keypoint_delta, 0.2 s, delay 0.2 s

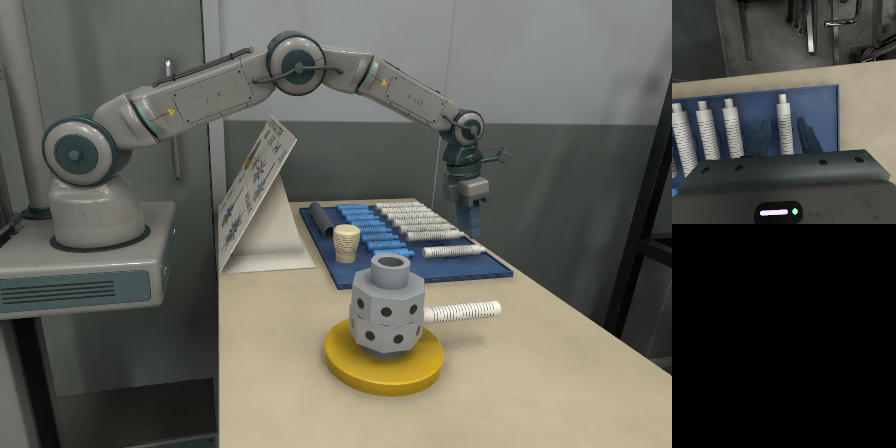R 302 319 919, 22 97 5, 23 0 -97, 37. Base. Camera 391, 1 33 94, 100 -4 0

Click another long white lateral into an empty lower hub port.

R500504500501501500501501500 B500500500
